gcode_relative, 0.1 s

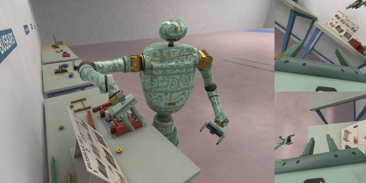R 513 -302 1135, 37 51 -77, 56 -79 -26, 41. L 327 206 826, 58 -81 -7, -76 -57 33, 110. Base. Camera 1020 -367 1532, -89 13 -43, 15 99 -2

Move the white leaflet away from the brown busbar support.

T1 G91 G1 X-1.0 Y-23.6 Z6.8 A1.7 B0.3 C-1.5 S40.6
